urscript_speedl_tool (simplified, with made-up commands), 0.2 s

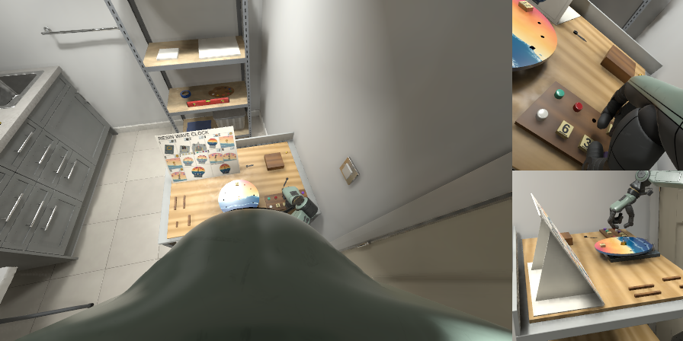R 167 915 364, 1 100 0, -18 0 98, 11, tips 22 35 129, 23 78 131, 8 53 90, -14 48 79. Base. Camera 968, 0 85 53, 100 0 0

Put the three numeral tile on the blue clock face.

speedl(in_tool([0.000, 0.001, 0.095, 0.00, 0.00, 0.17]), a=5)
rq_move(229)
set_thumb([0.000, 0.000, 0.000])
set_index([0.000, 0.000, 0.000])
set_middle([0.000, 0.000, 0.000])
set_ring([0.000, 0.000, 0.000])
set_base([0.000, 0.000, 0.00])
